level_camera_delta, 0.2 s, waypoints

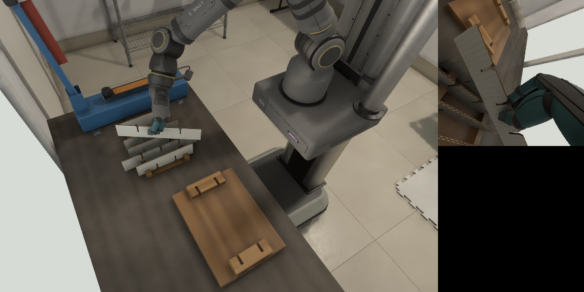R -143 591 484, -39 92 -11, 19 -3 -98, 1, tips 13 31 104, 18 45 105, 3 43 105. Base. Camera 1503, 4 80 59, 100 -5 0

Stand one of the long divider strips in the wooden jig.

R531499461498523498499t500501500i500500500m500499500 B500500500
